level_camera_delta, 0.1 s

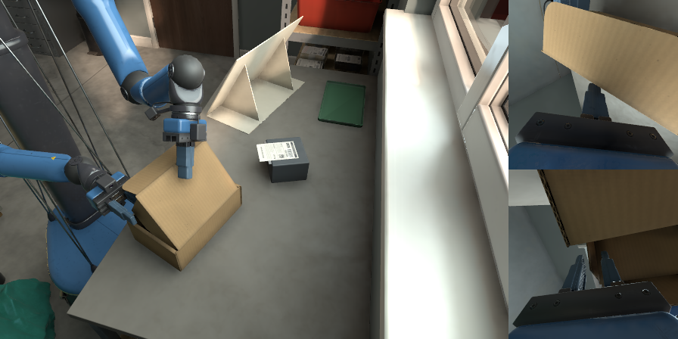R -263 607 470, 80 0 -60, 60 -3 80, 30. L -156 547 536, -4 80 -59, 49 53 69, 0. Base. Camera 738, 0 71 71, 100 0 0

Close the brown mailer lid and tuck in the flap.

R486498508504496511497 L500500500 B500500500
